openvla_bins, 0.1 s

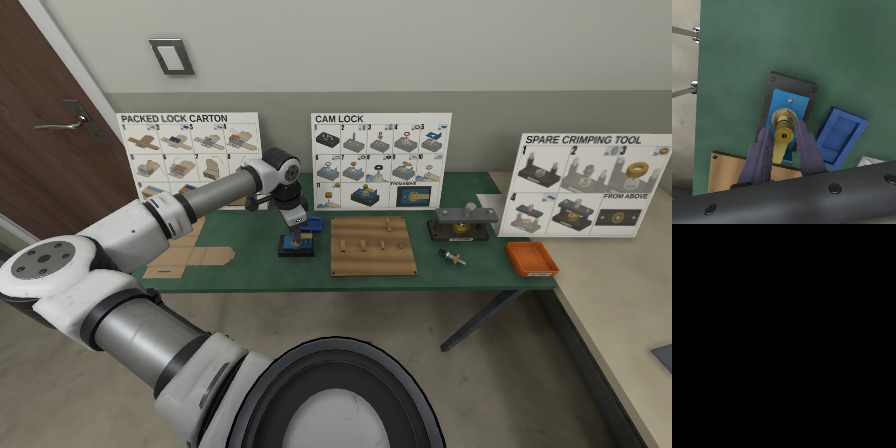R -115 23 706, 0 65 76, -48 -67 57, 25. Base. Head 0 50. Camera 633, 0 -64 -77

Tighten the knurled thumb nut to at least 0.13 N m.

128 128 128 128 128 128 6 128 128 128 128 128
